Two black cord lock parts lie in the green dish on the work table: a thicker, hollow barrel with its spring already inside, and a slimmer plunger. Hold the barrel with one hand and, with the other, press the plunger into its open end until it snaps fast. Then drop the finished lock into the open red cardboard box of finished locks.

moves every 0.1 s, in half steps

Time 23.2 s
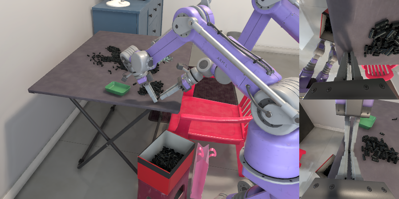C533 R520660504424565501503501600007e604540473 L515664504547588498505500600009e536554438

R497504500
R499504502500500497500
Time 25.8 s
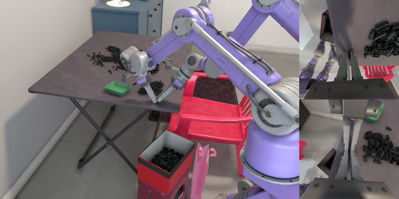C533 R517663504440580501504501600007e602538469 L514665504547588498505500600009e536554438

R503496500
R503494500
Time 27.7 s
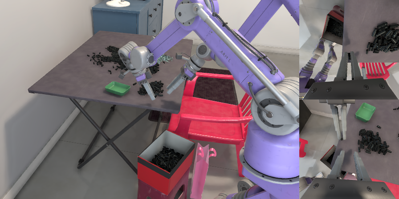C533 R530651508441580501504502600030e612526468 L512657497542590505497496600009e537541432

R576454543 L513494420512480514500
R576454543 L515496417512478517500
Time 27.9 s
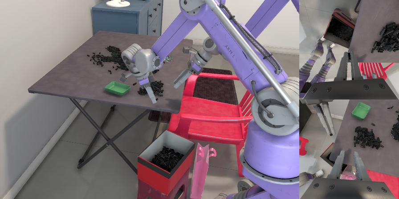C533 R538646512441581501504502600030e618522468 L513657489537592512490491599009e539533427

R568458539 L515496424510478516500
R559466535 L510496439508482512500
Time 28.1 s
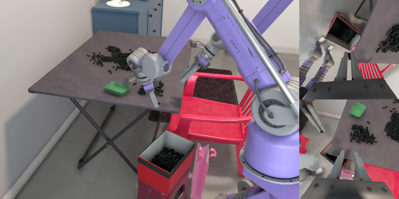C533 R546641516441580501504502600030e623518467 L515656480529594519482485597009e541526422

R541478525 L505498458507488508500
R523488516502500501500 L503500474503494505500
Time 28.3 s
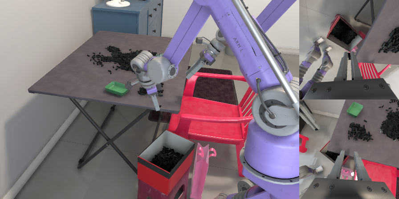C533 R551638519441580501504502600030e626516467 L516656475525594524478482596009e542523419

R509494508 L502500488
hold
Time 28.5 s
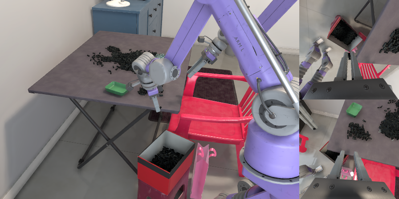C533 R552638520440580501504501600030e627516467 L516656474524594524477481596009e542522418

hold
hold
hold
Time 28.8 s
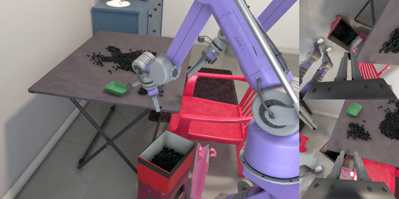C533 R552637520440580501504501600030e627516467 L516656474524594524477481596009e543522418

R500502500 L500502500
R503514497e503512497 L503514497e503514497
